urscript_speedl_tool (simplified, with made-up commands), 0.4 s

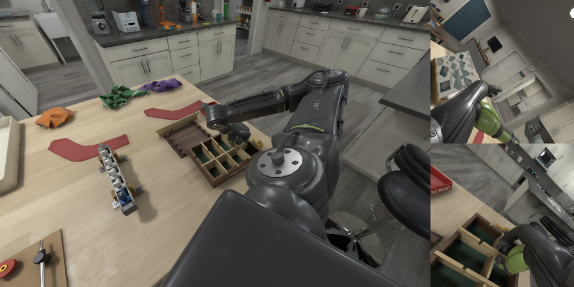R 88 498 478, 3 100 2, 82 -4 57, 14, tips 14 32 125, 24 60 125, 6 62 125, -10 43 56, -22 41 51. L -483 56 63, -25 -8 96, 97 -2 25, 96, tips 15 12 123, 21 -106 124, 4 -106 125, -13 -107 122, -28 -104 102. Base. Head -57 46. Camera 585, 0 72 69, 100 0 0

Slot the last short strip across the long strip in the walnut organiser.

right: speedl(in_tool([0.023, -0.021, -0.006, 0.08, -0.01, 0.02]), a=5)
right: rq_move(214)
right: set_thumb([0.003, -0.005, 0.000])
right: set_index([0.000, 0.004, 0.002])
right: set_middle([0.000, 0.002, 0.000])
right: set_ring([0.001, -0.004, 0.020])
right: set_little([0.001, -0.005, 0.016])
left: speedl(in_tool([0.000, 0.000, 0.000, 0.00, 0.00, 0.00]), a=5)
left: rq_move(0)
left: set_thumb([0.000, 0.000, 0.000])
left: set_index([0.000, 0.000, 0.000])
left: set_middle([0.000, 0.000, 0.000])
left: set_ring([0.000, 0.000, 0.000])
left: set_little([0.000, 0.000, 0.000])
set_base([0.000, 0.000, 0.000])
set_head([0.00, 0.00])
